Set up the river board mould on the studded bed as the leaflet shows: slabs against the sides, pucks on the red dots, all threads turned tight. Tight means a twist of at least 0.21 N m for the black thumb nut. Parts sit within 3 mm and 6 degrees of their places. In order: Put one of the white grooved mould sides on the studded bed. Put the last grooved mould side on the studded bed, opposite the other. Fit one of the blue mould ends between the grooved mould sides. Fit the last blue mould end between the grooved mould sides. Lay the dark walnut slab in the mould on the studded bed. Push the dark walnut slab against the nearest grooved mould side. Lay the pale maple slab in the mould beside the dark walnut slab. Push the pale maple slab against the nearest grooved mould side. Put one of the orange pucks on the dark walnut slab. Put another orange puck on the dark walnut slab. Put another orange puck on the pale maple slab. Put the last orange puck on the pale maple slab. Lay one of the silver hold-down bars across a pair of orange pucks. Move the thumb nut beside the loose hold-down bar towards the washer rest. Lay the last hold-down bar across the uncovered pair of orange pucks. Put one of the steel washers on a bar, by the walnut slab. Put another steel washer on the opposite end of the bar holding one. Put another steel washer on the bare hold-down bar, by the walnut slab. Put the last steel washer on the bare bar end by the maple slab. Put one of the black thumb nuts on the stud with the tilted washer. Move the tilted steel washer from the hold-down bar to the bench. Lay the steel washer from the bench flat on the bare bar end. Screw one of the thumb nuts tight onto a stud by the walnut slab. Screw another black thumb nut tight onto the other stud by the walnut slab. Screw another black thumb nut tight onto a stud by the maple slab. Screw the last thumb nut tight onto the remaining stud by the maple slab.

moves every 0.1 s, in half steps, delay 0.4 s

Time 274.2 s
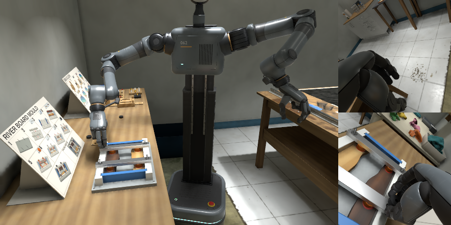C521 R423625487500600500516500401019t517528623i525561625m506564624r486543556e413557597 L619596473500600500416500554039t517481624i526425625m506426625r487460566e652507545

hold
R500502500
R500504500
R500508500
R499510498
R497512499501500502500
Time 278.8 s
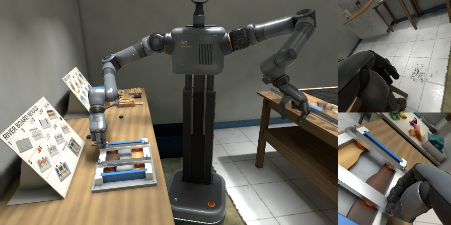C521 R422628486500600500515500401001t517533623i524550623m506553623r486543556e414559596 L619596473500600500416500554039t517481624i526425625m506426625r487460566e652507545

R499500491
R500500493
hold
hold
R500500493
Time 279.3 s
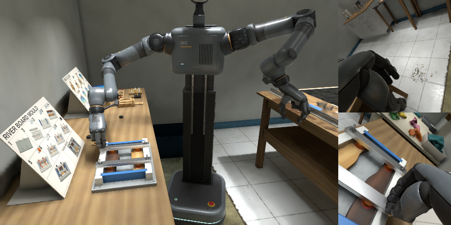C521 R422628486500600500515500401002t518533623i524550623m506553623r486543556e414560596 L619596473500600500416500554039t517481624i526425625m506426625r487460566e652507545

R500504493
R500508493
R500512493
R500512493
R499502498500500500500
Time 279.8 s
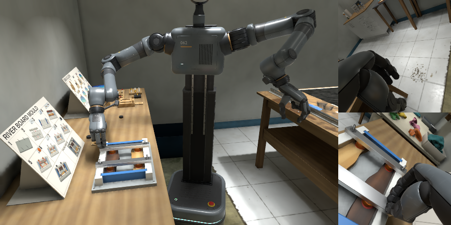C521 R422629486500600500515500401002t518533623i524550623m506553623r486543556e414560596 L619596473500600500416500554039t517481624i526425625m506426625r487460566e652507545

R499502496
hold
hold
hold
hold
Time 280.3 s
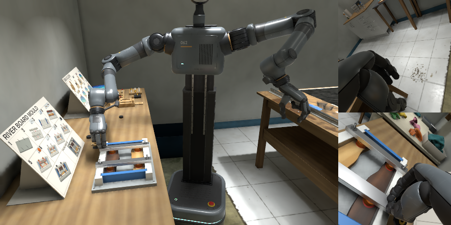C521 R422629486499600500515500401001t517534623i524550623m506553623r486543556e414560596 L619596473500600500416500554039t517481624i526425625m506426625r487460566e652507545

hold
hold
hold
R500500493t501508498
R500498493t500503499
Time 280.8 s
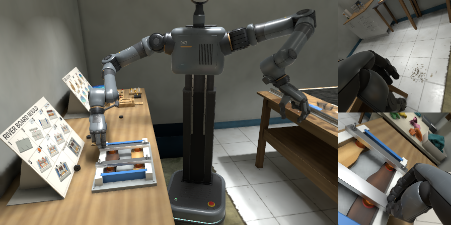C521 R422629486499600500515500401001t517533623i524550623m506553623r486543556e414560596 L619596473500600500416500554039t517481624i526425625m506426625r487460566e652507545

Rt500499500
Rt500499500i500501500m500502500
Rt500499500i500503500m500503500
Ri500504500m500503500
Rt500498499i501507500m500507500r500499501
R500496500t500491499i501516501m500513501r500499505
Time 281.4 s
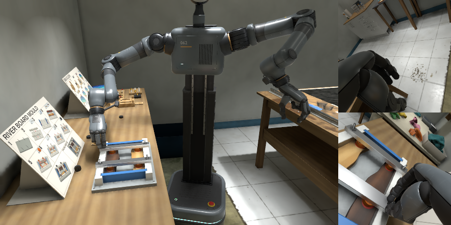C521 R422629485500600500515500401005t517530624i524550623m506553623r486543556e414560596 L619596473500600500416500554039t517481624i526425625m506426625r487460566e652507545

R501476497t499488499i502517501m500514501r500497506
R501458497t499492500i501513501m500510501r500498507
R501454497t500499501r500499505
R500462500t500503501r500500504
R499478498t500503500
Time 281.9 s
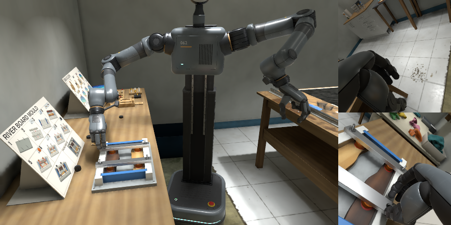C521 R422627485500600499515499401029t517521623i525566624m506567624r487541561e414559596 L619596473500600500416500554039t517481624i526425625m506426625r487460566e652507545

hold
hold
R501500502
hold
hold
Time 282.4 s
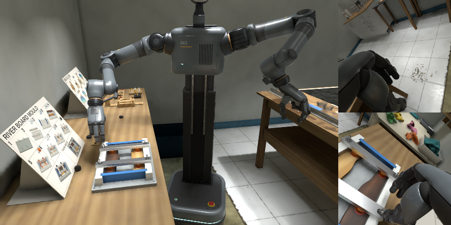C521 R422619484499600499515499401034t517521623i526572624m506572624r487540566e413555596 L619596473500600500416500554039t517481624i526425625m506426625r487460566e652507545

R500500500t500497501i500505502m500496498
Rt500486502i502516503m500484488
Rt500475501i502525501m500477472
Rt500472497i502526497m500478458
Rt501480496m500489470
Rm500497485
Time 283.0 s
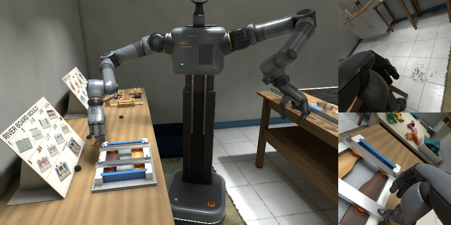C521 R422619485500600499515499401037t517519624i526576626m506569622r487540566e413555596 L619596473500600500416500554039t517481624i526425625m506426625r487460566e652507545

Rt500496499m500499494
Rm500500495
hold
hold
hold
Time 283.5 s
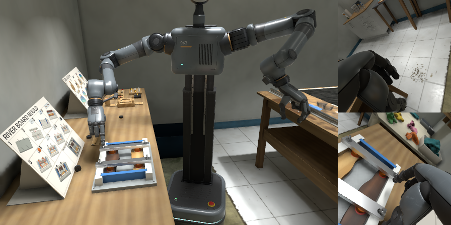C521 R422619485500600499515499401068t517488622i529603625m506544579r487540566e413555596 L619596473500600500416500554039t517481624i526425625m506426625r487460566e652507545

hold
R499502498500486500500t500510502i500498501
R499504498500472500500t500515502i499492501
R496502501500462500500t500516501i499489500
R496502505500456500500t500512500i499490499
R498500504500452500500t500511500i499491500
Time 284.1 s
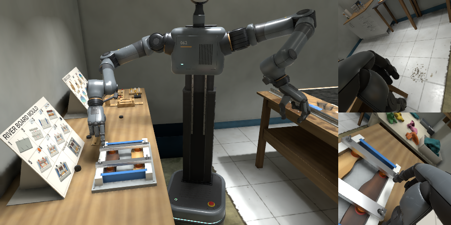C521 R422619484500600499519500402067t517490622i529602625m506544575r487540566e413555596 L619596473500600500416500554039t517481624i526425625m506426625r487460566e652507545

R498502504500450500500t500513500i499489500
R498502504500450500500t500515500i499488500
R499502503500450500500i499490500
R499500503500450500500t500507500i499488500
R499500506501450502500t500506500i499489500
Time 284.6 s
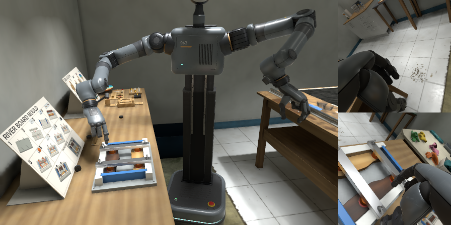C521 R421620485500600499558499418036t517512624i527585625m506544575r487540566e413555590 L619596473500600500416500554039t517481624i526425625m506426625r487460566e652507545

R499502506501452502500t500500499i500495499
R498502504503454501500t500499500i500498500
R498502504503458501500t500499500i500498500
R499502503500464500500t500505499i499494499m500500499r500500499
R499502503500472500500t500502500i500499500m500500501r500500501
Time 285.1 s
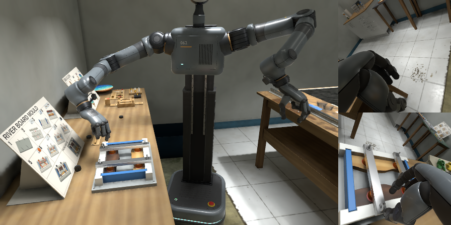C521 R421621486500600499588499453014t517525624i525568625m506544575r487540566e416558580 L619596473500600500416500554039t517481624i526425625m506426625r487460566e652507545

R499500503501480502500t500501500i500499500m500500501r500500501
R499500503501488502500t500504499i500496499m500500499r500500499
Rt500501500i500499500m500500499r500500499
Ri500502501m500501500r500499500
Rm500500501r500500501
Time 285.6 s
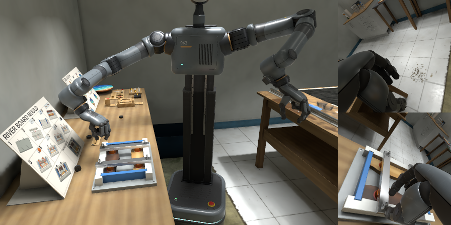C521 R421621487500600500599500483012t517526623i525565625m506544575r487540567e420558571 L619596473500600500416500554039t517481624i526425625m506426625r487460566e652507545

R500502500500502500500t500497500i500504500
R501510497500512500500
R503518493500520500500
R502522496500516500500
R501524497
R500524500
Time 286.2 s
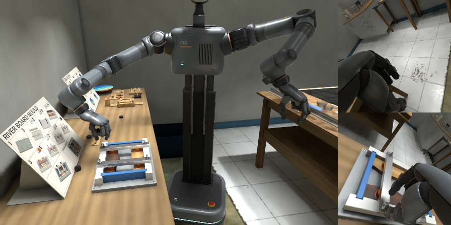C521 R421622487500600500598500481014t517525623i525567625m506544575r487540567e420559571 L619596473500600500416500554039t517481624i526425625m506426625r487460566e652507545

R502522499
R500514500
hold
hold
R499500503t500502500i500498500
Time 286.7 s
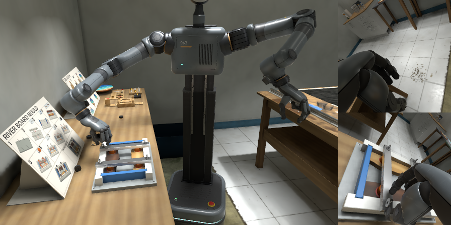C521 R421629486500600500597500474015t517524623i525568625m506544575r487540567e421561571 L619596473500600500416500554039t517481624i526425625m506426625r487460566e652507545

R498500504t500504500i500496500
R499500503i500496500
Rt500503500i500495500
Rt500503501i500496500
Ri500495500
Rt500503500i500495500
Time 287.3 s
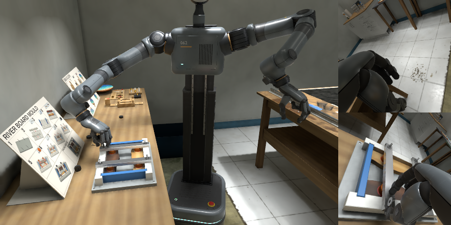C521 R421629487500600500597500474011t517527623i525565625m506544575r487540567e421561571 L619596473500600500416500554039t517481624i526425625m506426625r487460566e652507545

Rt500505500i500495500
Rt500503499i500498499
Rt501507498i500494497m500500497r500500498
Rr500500497
Rt501507498i499493498m500500497r500500497
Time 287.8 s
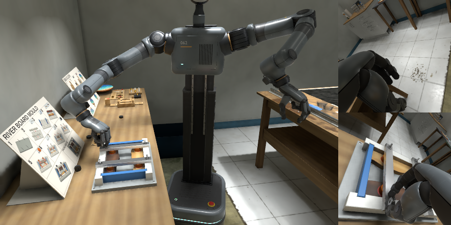C521 R421629487500600500597500474005t517530624i525560625m506544575r487540567e421561571 L619596473500600500416500554039t517481624i526425625m506426625r487460566e652507545

Rm500500497r500500497
Rm500500497r500500497
Rm500500497r500500497
hold
Rt502507499m500500497r500501497
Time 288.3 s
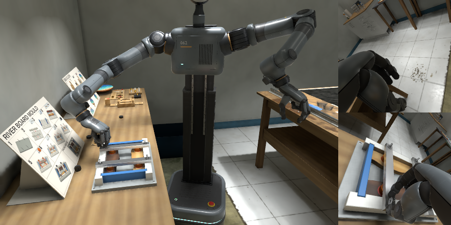C521 R421629487500600500597500474003t516532623i525559625m506544572r487540564e421561571 L619596473500600500416500554039t517481624i526425625m506426625r487460566e652507545

hold
R500496500
R500478507e487486513
R502460521498500501500e477478534
R505466547493504500500e467480570
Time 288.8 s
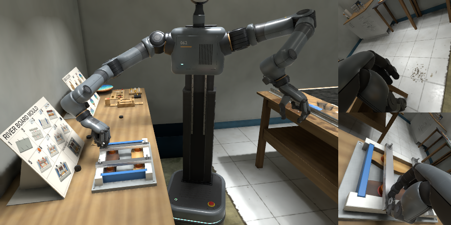C521 R421629487500600500597500474003t516532624i525559625m506544567r487541559e421561571 L619596473500600500416500554039t517481624i526425625m506426625r487460566e652507545

R509482571487508499500e464478605
R510496580482510498500e469472616
R510502577478510500500
R509504571478510500500
R510506566478510500500
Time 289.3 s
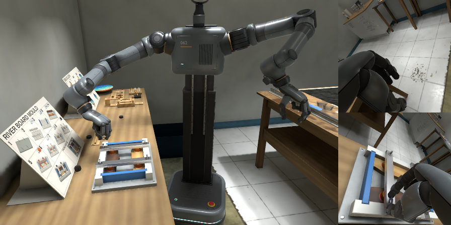C521 R422622496499600495596499471003t516532624i525559625m506544566r487541558e414557586 L619596473500600500416499554039t517481624i526425625m506426625r487460566e652507545

R507508562478512500500
R507508562478512503500
R505512562478510503500
R505516562478510503500
R504520564478512503500
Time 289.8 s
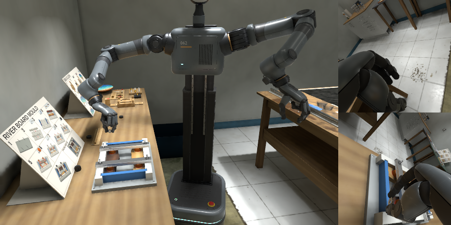C521 R425623514497597474593493463003t516532624i525559625m506544566r487541558e411545613 L619596473500600500416500554039t517481624i526425625m506426625r487460566e652508545

R502524565479512504500e534506581
R502532565480512506500
R504540564482510505500
R503552548485508503500t503507498m500501499r500501499
R502558528489504502500
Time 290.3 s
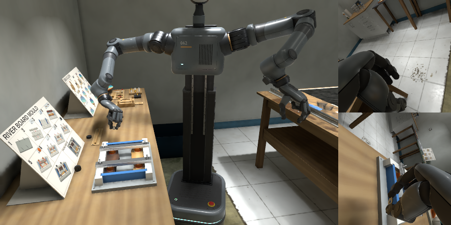C521 R426627530490589455589487455003t516532624i525559625m506544566r487541558e417540635 L619596473500600500416500554039t517481624i526425625m506426625r487460566e652508545

R502554511e517540503
R504542502
R502522499
R501506502
hold
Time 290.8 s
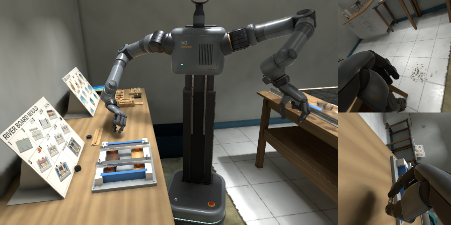C521 R426640541484582445586484452004t517532624i525559625m506545565r487542557e428553647 L619596473500600500416500554039t517481624i526425625m506426625r487460566e652507545

hold
hold
R499504498
R498508501
R498510501
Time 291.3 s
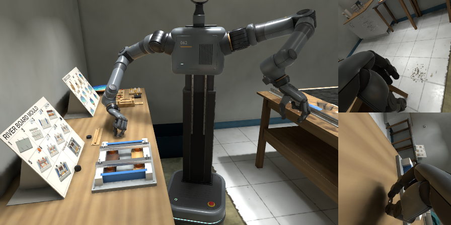C521 R426643541484582445586484452004t517532624i525559625m506545565r487542557e428555647 L619596473500600500416500554039t517481624i526425625m506426625r487460566e652507545

R500512500
R500500500
R498498501
hold
hold
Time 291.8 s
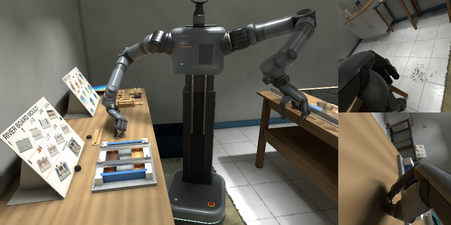C521 R426645541484582445586484452004t516532623i525559625m506545565r487542557e429556646 L619596473500600500416500554039t517481624i526425625m506426625r487460566e652507545

hold
hold
hold
R500504500
R500506500
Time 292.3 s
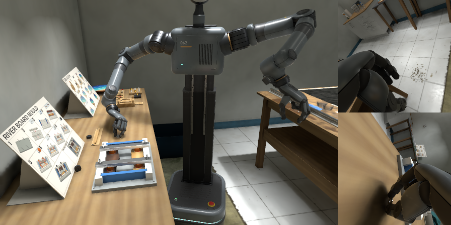C521 R426644541484582446586484452004t517532624i525559625m506545565r487542557e429556646 L619596473500600500416500554039t517481624i526425625m506426625r487460566e652507545

R500500500
hold
hold
hold
hold
hold
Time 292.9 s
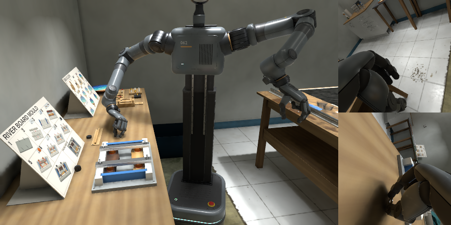C521 R426644541484582446586485452004t517532623i525559625m506545565r487542557e429556646 L619596473500600500416500554039t517481624i526425625m506426625r487460566e652507545

R500500500t501505499i499494498
Rt501502499i500498499
Rt500499500i500501500
Rt500499500i500501500
Rt500498500i500502500
Rt500497500i500502500
Rt500494500i500506500m500500501r500500501
Rt500493500m500499505r500499505
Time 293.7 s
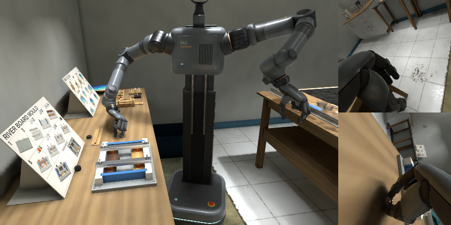C521 R426644541484582446586484452006t517531623i525561625m506545565r487542557e429556646 L619596473500600500416500554039t517481624i526425625m506426625r487460566e652507545

Rm500500506r500499505
Rt501495500m500500506r500499505
R500498500500502500500m500500504r500499504
R498486501503502501500m500499503r500499504
R499472498506504498500t501499501
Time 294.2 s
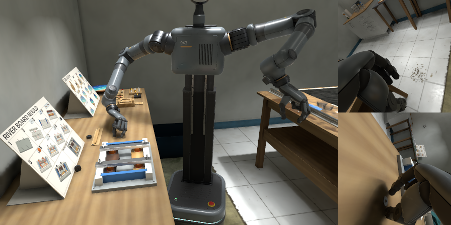C521 R426644541484582446586484452014t516525623i525567625m506544570r487541562e429556646 L619596473500600500416500554039t517481624i526425625m506426625r487460566e652507545

R501470497516508495500t500503501m500500501
R501478497523512492500t500504500
R499486496527514490500e450420447
R498488494528516488500e455424436
R497488495528516488500e465434439
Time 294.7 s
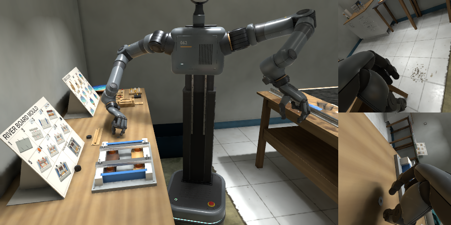C521 R426640541484586451584486448017t517522624i525567625m506544574r487540567e425549645 L619596473500600500416500554039t517481624i526425625m506426625r487460566e652507545

R498488497527514487500e475440440
R501488497526514485500e482452447
R499488496524514486500
R498488497521514488500
R498490497518512488500
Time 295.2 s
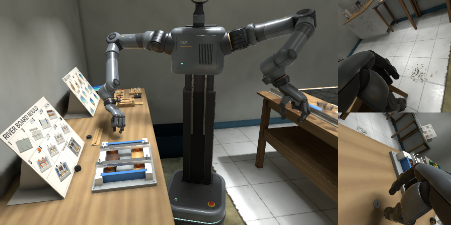C521 R426637541489597478575493434014t517525623i525567625m506544575r487540567e414529629 L619596473500600500416500554039t517481624i526425625m506426625r487460566e652507545

R498492497515508490500
R499494498510506493500
R500496500505502497500
hold
hold
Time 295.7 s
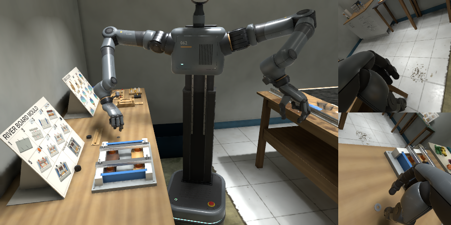C521 R426634541498600498566499425014t517525623i525567625m506544575r487540567e412524620 L619596473500600500416500554039t517481624i526425625m506426625r487460566e652507545

R498478501
R498456501e508462509
R488444501502498499500e512492540
R458430501500492500500e516540571
R423430503500482500500e512554559
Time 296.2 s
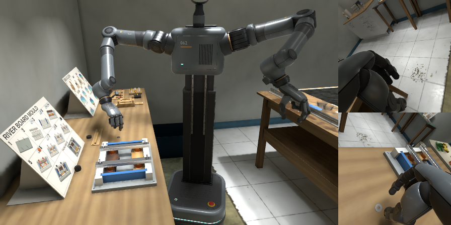C521 R426632541500600500565500424014t517525623i525567625m506544575r487540567e413521620 L619596473500600500416500554039t517481624i526425625m506426625r487460566e652507545

R402452505502474499500e497538502
R399474500502472499500
R411486496500476500500
R428488497500480500500
R448490501501486502500e489510469
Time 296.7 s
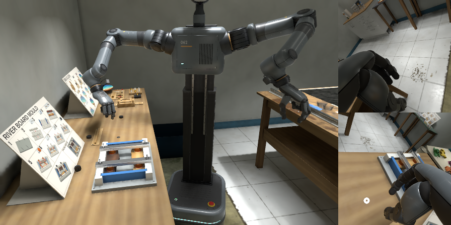C521 R412615541500600500574500432014t517525623i525567625m506544575r487540567e415527630 L619596474500600500416500554039t517481624i526425625m506426625r487460566e652507545

R468494502501494502500e493500478
R484498501500498500500
hold
hold
hold
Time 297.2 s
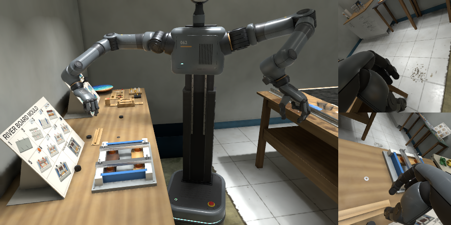C521 R394612541500600500583500445014t517525623i525567625m506544575r487540567e412531622 L619596473500600500416500554039t517481624i526425625m506426625r487460566e652507545

Rt499499500i500501500
Rt499492502i501510502
Rt499479502i502523502
Rt500469499i503530499
Rt501471496i503526496
hold
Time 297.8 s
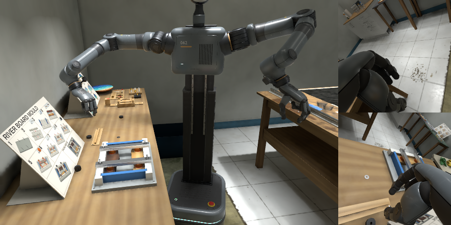C521 R393612541500600500583500445015t517525624i525568625m506544575r487540567e412532621 L619596473500600500416500554039t517481624i526425625m506426625r487460566e652507545

hold
hold
Rt500499500
hold
hold
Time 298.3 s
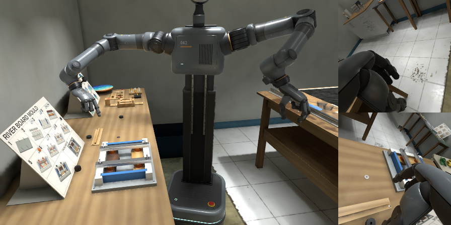C521 R393612541500600500583500445069t517489622i529604624m506544575r487540567e412532621 L619596473500600500416500554039t517481624i526425625m506426625r487460566e652507545

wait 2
R522514500500492500500t500509502i499492502
R548530500500484500500t500515502i499487502
R571546499500472500500t500516498i499485498
R587556498500462500500t500512494i499489495e498526489
R592558497500456500500t500511487i499490488
R587556498500458500500t500511487i499489487
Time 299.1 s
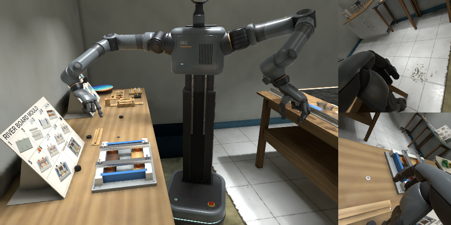C521 R398616541500600500587500450059t517495624i528597625m506544575r487540567e412533621 L619596473500600500416500554039t517481624i526425625m506426625r487460566e652507545

R575548498500466500500t500511491i499489490
R559542499500474500500t500510496i499490496
R540536500500484500500t500510499i499491499
R524530501500492500500t500504500i500495500
R513518501t500501500i500495500
